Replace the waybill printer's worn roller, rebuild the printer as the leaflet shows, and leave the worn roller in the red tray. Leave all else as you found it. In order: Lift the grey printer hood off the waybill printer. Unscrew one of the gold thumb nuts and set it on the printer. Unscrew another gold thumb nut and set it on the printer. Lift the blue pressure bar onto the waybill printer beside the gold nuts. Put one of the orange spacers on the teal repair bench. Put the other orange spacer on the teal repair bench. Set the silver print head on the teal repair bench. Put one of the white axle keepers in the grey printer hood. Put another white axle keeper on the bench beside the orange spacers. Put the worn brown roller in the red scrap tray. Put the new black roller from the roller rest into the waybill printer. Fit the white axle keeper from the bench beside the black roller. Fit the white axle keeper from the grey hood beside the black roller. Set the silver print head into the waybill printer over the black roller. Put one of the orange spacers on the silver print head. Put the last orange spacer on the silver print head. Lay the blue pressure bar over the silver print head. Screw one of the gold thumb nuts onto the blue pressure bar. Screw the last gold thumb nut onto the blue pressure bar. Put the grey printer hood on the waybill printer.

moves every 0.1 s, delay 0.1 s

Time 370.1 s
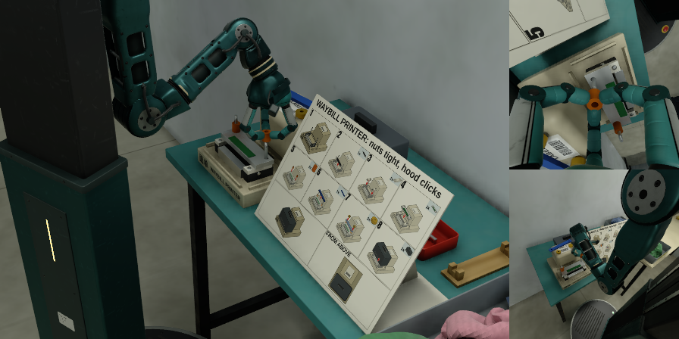C534 R507716604497600501410497543015t500485635i514508635m486508635e442683577

R500510500i495495496m506494496
R500509500i495495496m506494496
R500507500i495495495m506494495
R500504500i495495495m506494495
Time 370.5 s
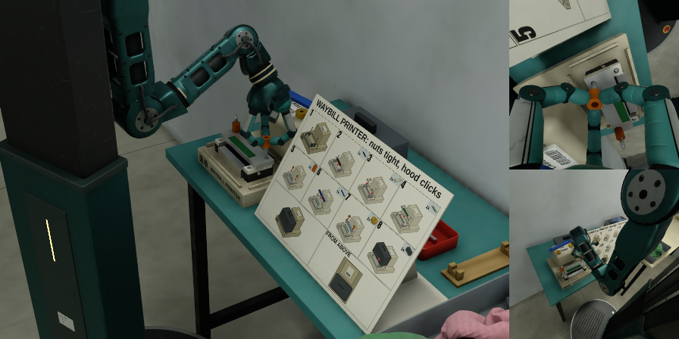C534 R507720604497600501410497543015t500485635i514508635m486508636e441683576

Ri495495495m506494495
Ri495495496m506494496
Ri495495496m505494496
R500500500i495495496m505494496
R500503500i495495496m505494496
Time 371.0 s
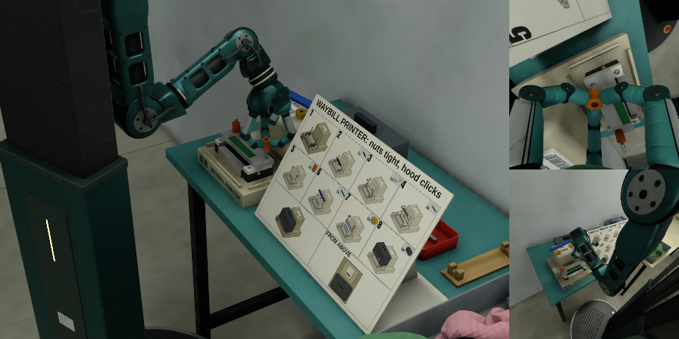C534 R507721604497600501410497543015t500485635i514508635m487508635e441683576

R500507500i495495496m506494496
R500512500i495495496m505494496
R500515500i495495496m505494496
R500513500501500499500i495495496m505494495
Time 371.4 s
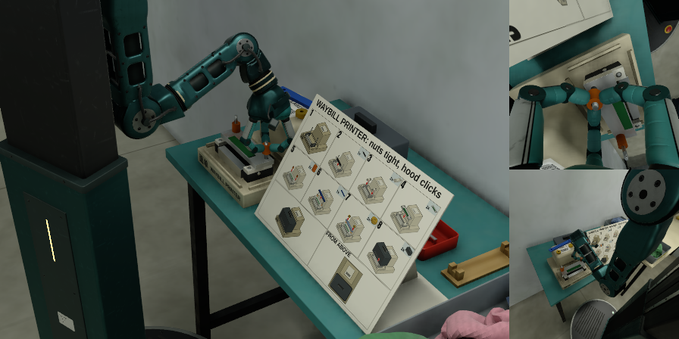C534 R507724604497600501410497543015t500485635i514508635m486508635e440683576

R500508500i495495496m505494495
Ri495495496m505494495
Ri495495496m505494496
R500500500i495495496m505494496
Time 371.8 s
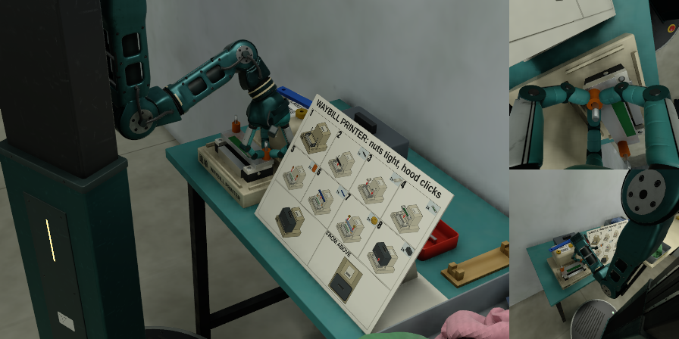C534 R507728604498600502410497543015t500485635i514508635m486508635e439683575

Ri495495496m505494496
Rt500502499i496496497m504495497
Rt500501500i499499499m502498499
Rt500499500i501500500m499500500
Rt500499500i501501500
Rt500498500i502501500m498501500
Rt500497500i502501500m498501500
Ri502501500m498501500
Rt500497500m498501500
Ri501501501
